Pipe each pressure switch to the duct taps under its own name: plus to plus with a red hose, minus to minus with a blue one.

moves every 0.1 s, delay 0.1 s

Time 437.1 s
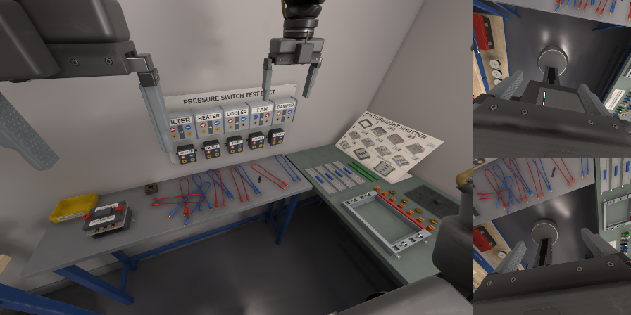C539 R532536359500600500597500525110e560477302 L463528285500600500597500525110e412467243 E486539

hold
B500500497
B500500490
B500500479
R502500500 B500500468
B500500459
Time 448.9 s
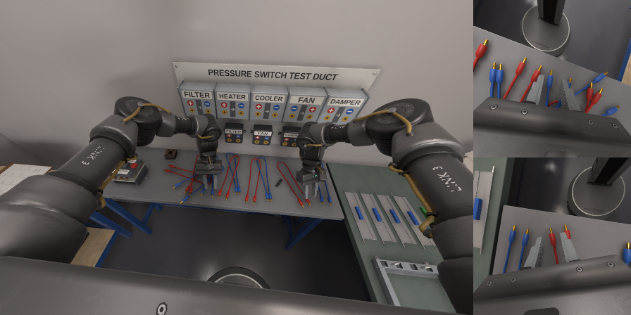C549 R579659332513589457404500472032e590556319 L469659342502589454400500497032e433563336 E506549

hold
R501504500 L500504500502499500500
R501512500 L501512500505497500500
R501518500 L502518500505496501500
R501519500500501500500e499521498 L501520500504497501500
R501517500e500519497 L501517501503498500500
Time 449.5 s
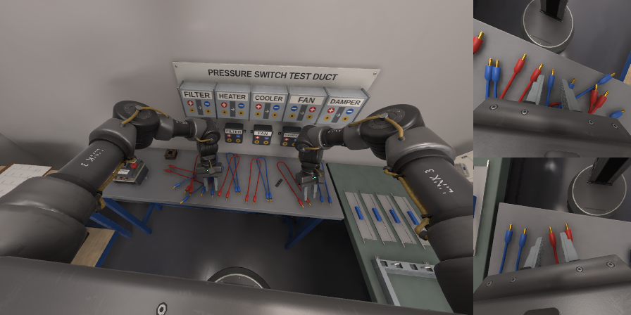C549 R580664332513589456404500472032e589559320 L470665342502591459400500493032e431565335 E506549

R501513499e499515499 L500513500
R500508500 L500508500
hold
R499502500 L500501500
hold
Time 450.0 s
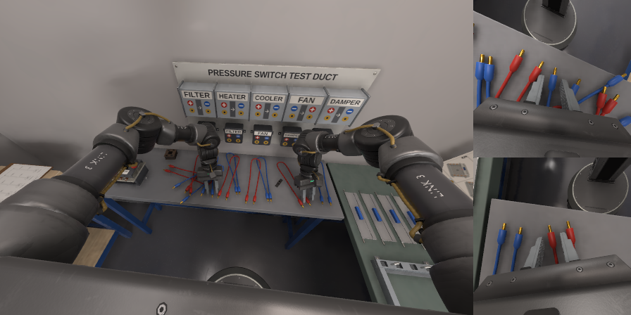C549 R580669332512589456404500473032e588566319 L470670343503592461400500492032e431569335 E506549

R500500500500500500468 L500500500500500500468
hold
hold
hold
hold
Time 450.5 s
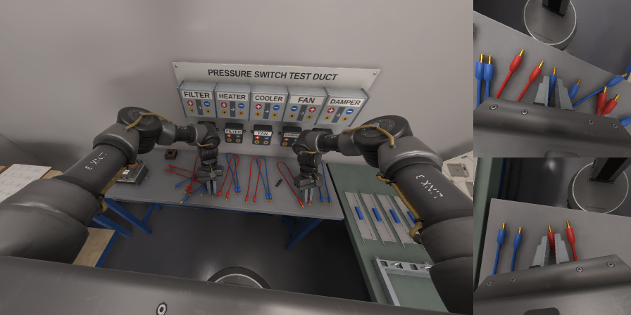C549 R580669332512589456404500473012e588566319 L470670343503592461400500492012e431569335 E506549

hold
hold
hold
R500494498 L500496499
R500487494 L500492500499500500500
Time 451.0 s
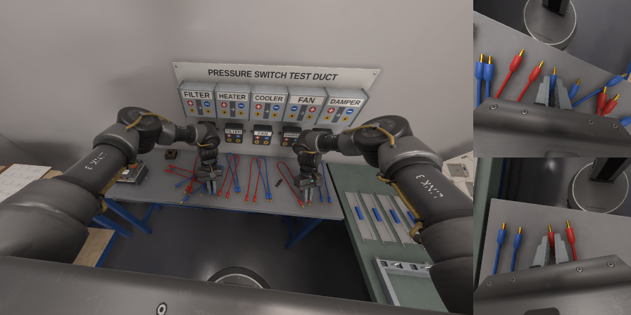C549 R580669332512589456404500473011e588566319 L470670343503592461400500492012e431569335 E506549

R499479482 L500484501
R498476466 L500477502500499500500
R495480446 L500470504501494497500
R494485432500501501500 L499465507502489494500
R494483432500502501500e539490482 L497461510502481489500
